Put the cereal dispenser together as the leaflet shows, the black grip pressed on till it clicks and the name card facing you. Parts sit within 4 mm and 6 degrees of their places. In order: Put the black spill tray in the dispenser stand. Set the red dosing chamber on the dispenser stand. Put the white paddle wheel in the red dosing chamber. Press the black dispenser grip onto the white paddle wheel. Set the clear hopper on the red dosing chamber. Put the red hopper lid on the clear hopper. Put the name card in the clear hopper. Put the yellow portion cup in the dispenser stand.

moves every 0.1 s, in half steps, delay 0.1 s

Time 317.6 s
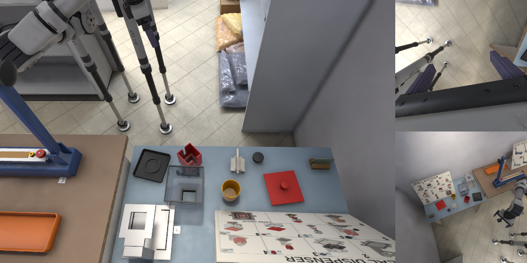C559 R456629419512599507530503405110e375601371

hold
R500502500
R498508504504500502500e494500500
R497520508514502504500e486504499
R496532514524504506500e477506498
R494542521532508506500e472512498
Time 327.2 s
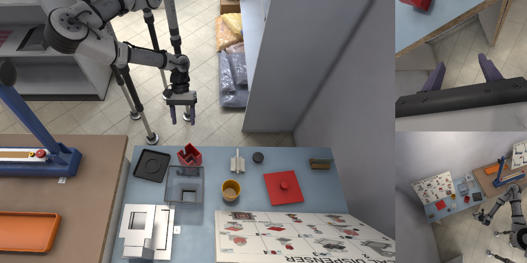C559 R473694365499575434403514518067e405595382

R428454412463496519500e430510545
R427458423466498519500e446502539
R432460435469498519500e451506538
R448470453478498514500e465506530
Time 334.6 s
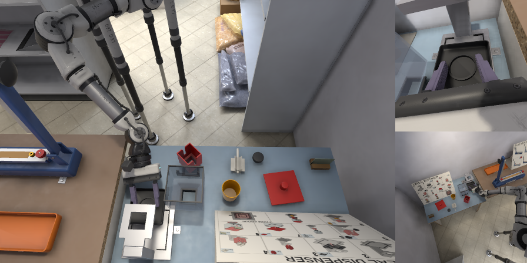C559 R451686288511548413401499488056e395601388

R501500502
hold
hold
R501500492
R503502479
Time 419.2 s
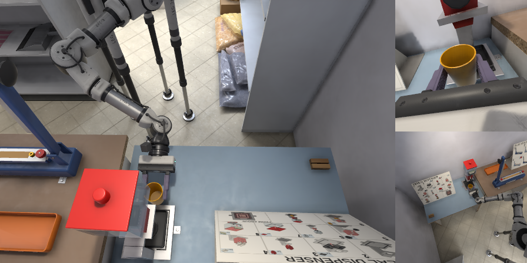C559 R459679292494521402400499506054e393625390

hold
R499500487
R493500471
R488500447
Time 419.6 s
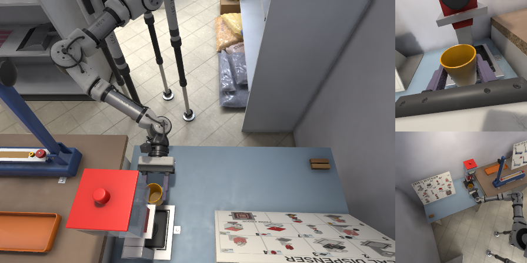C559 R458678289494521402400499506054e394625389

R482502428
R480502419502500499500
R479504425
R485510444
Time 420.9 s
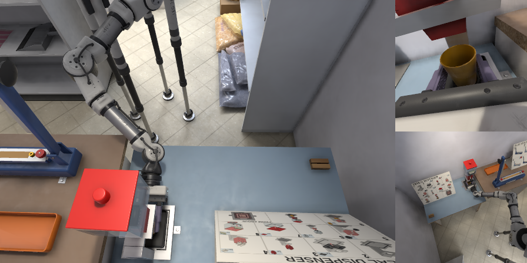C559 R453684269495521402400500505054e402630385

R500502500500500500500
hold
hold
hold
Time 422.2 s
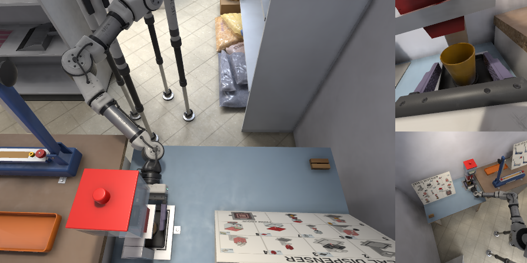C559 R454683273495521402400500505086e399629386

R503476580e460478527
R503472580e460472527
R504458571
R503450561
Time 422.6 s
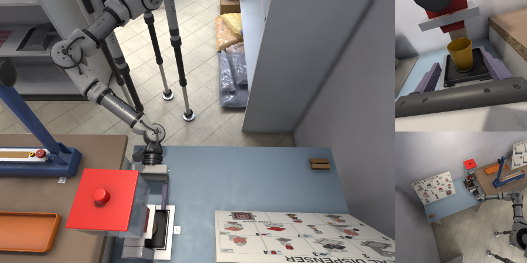C559 R454678289495522403400500505086e391624392

R504454544
R502470530
R501486513
hold
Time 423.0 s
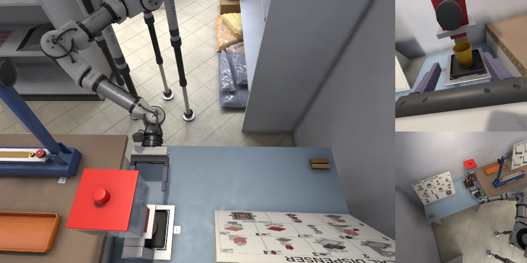C559 R455671297495522403400500505086e387619394

R500500500
hold
hold
hold
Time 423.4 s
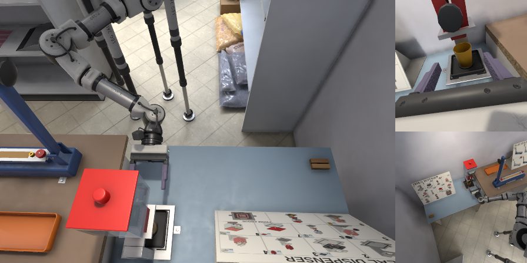C559 R455670297495522403400500505086e387619394

hold
hold
hold
hold
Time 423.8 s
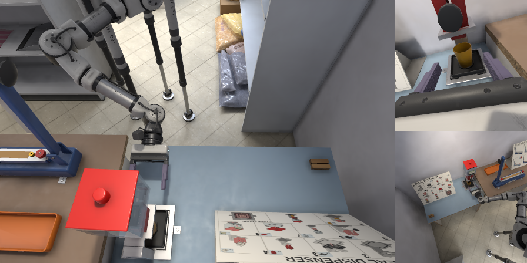C559 R455670297495522403400500505086e387619394

done
